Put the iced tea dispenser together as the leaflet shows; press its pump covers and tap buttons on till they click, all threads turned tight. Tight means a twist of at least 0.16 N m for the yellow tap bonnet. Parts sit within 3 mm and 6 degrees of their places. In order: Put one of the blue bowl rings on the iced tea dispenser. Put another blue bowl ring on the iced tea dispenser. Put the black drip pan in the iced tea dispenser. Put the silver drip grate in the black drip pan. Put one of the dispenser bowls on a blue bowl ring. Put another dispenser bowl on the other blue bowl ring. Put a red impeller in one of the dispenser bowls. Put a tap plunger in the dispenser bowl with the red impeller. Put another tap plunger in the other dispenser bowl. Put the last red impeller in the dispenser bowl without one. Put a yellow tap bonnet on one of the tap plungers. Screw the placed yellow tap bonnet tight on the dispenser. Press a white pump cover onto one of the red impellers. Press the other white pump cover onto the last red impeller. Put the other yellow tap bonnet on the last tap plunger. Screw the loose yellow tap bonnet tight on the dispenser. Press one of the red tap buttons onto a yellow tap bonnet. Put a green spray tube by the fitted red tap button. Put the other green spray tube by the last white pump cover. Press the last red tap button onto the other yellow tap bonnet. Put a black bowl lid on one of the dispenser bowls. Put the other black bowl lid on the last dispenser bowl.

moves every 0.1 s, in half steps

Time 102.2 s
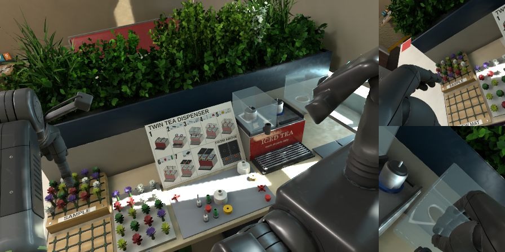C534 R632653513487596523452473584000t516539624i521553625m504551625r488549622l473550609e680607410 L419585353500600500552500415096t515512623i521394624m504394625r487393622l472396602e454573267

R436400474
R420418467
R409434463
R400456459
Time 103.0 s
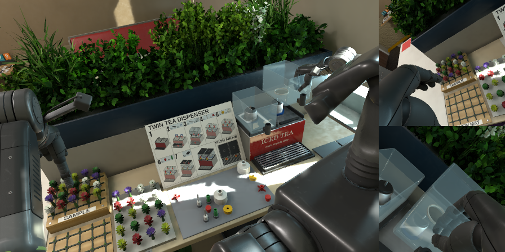C534 R600631500487596523452473584000t516539624i521553625m504551625r488549622l473550609e674611418 L418585353500600500552500415096t515512623i521394624m504394625r487393622l472396602e454573267

R471528488503498504500
R489534494
R498530498
R500518498
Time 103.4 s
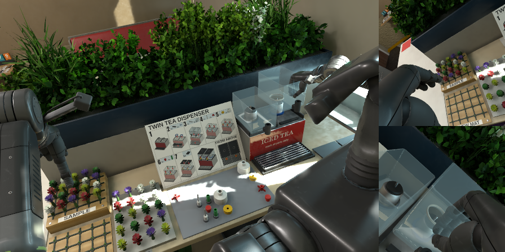C534 R595638497486596523452473583000t515539624i521553625m504551625r488549622l473550609e674612418 L418585353500600500552500415096t515512623i521394624m504394625r487393622l472396602e454573267

R500504500
hold
hold
R500504500504502499500
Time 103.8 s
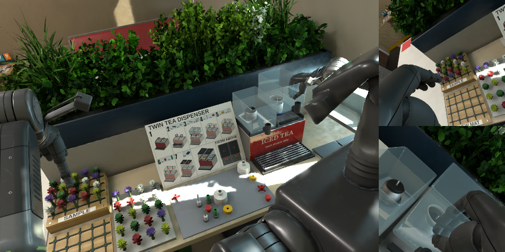C534 R595639497485596524452472583000t515539624i521553625m504551625r488549622l473550609e674612418 L418585353500600500552500415096t515512623i521394624m504394625r487393622l472396602e454573267

R502512502504504499500
R502518500504504501500
R500518500
R500520500
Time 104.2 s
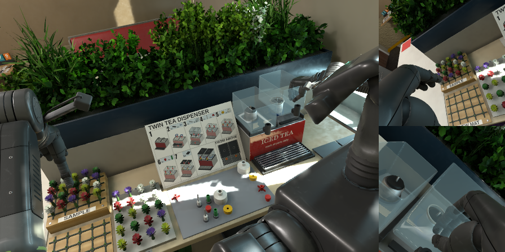C534 R595643498486596525454471584000t515539624i521553625m504551625r488549622l473550609e675612417 L418585353500600500552500415096t515512623i521394624m504394625r487393622l472396602e454573267

R500524500
R500530500
R500534500
R500534500
